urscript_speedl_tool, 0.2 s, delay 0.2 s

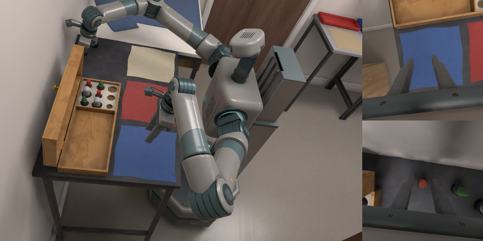R -269 1013 1122, -25 97 -1, -2 0 100, 41. L 87 876 640, -24 97 -1, -2 0 100, 44. Base. Camera 1054, 18 76 63, 97 -23 0

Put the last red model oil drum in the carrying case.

speedl(in_tool([0.000, -0.002, 0.000, 0.00, 0.00, 0.00]), a=5) # right
rq_move(181) # right
speedl(in_tool([0.000, 0.000, 0.000, 0.00, 0.00, 0.00]), a=5) # left
rq_move(167) # left
set_base([0.000, 0.000, 0.00])
